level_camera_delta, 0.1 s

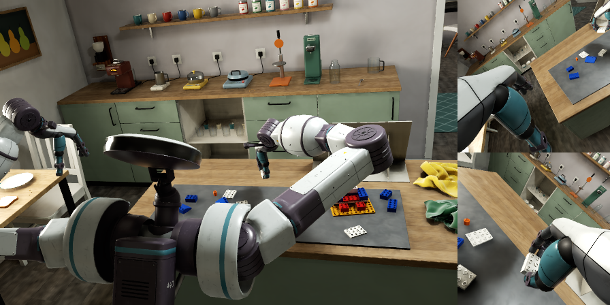R 47 831 1558, 0 100 2, -11 -2 99, 43, tips 21 27 153, 33 89 155, 9 90 154. L -626 567 1295, 0 100 0, -29 0 -96, 119, tips 21 14 152, 30 -130 154, 6 -130 154. Base. Camera 962, -5 42 90, 99 13 0

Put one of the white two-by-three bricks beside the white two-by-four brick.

R558496479500503500485t501514498i499494499m500495499 L500500500500500500500i500500500m500500500 B500500500
